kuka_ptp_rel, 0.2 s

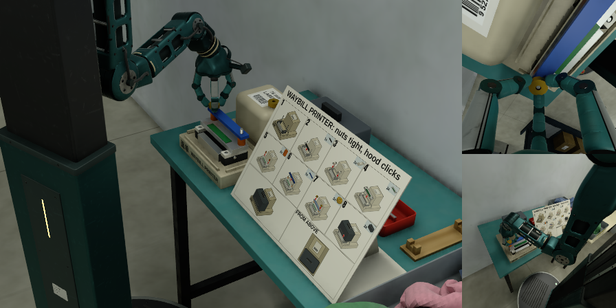R joints -2 -11 113 -15 -65 -157, 381 -19 132, 0 0 -100, -94 35 0, 24, tips 0 -21 152, 17 10 151, -18 10 152. Torso joints 828. Base. Camera -841 -956 994, 68 49 -55, 59 -81 0

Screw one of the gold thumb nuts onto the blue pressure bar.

PTP_REL {A1 -4.74, A2 2.80, A3 -2.52, A4 -13.40, A5 -11.18, A6 24.29}
GRIP(9.4)
SET_thumb({thumb_x 0.0, thumb_y -1.1, thumb_z 0.0})
SET_index({index_x 0.9, index_y -0.1, index_z -0.1})
SET_middle({middle_x -2.1, middle_y 1.1, middle_z 1.1})
